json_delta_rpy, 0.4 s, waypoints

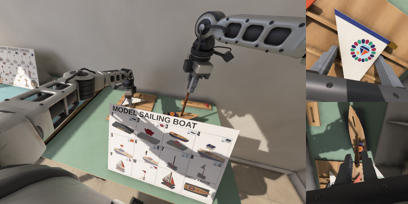R 497 -4 1094, -1 1 -100, -92 -39 0, 19. L 580 352 842, 0 0 -100, 94 35 0, 75. Base. Head 19 44. Camera 118 27 1345, 68 24 -69, 33 -94 0

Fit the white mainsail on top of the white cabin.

{"right": {"position": {"x": -0.2, "y": 0.7, "z": 34.9}, "rotation": {"roll": -0.6, "pitch": -0.5, "yaw": 0.5}}, "left": {"position": {"x": -0.1, "y": 0.2, "z": 0.4}, "rotation": {"roll": 0.2, "pitch": 0.0, "yaw": -0.1}, "grip": 0.52}, "base": {"forward": -0.4, "left": 0.0, "turn_left": 0.0}, "head": {"pan": -0.1, "tilt": 0.0}}
